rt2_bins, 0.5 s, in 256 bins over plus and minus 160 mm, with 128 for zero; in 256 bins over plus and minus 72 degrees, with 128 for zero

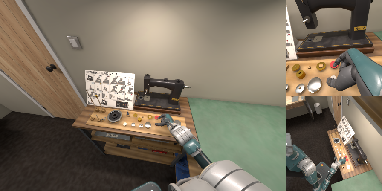R 428 -255 65, 50 47 -72, 71 -71 3, 20, tips 15 22 125, 15 71 125, 7 43 74, -10 40 66, -21 39 60. Base. Head -21 44. Camera 127 -33 654, 68 -25 -69, -35 -94 0

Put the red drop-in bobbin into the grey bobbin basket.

0 127 129 111 131 127 123 202 128 128 128 128 128 128 128 128 128 128 128 128 128 128 128 128 128 128 128 128
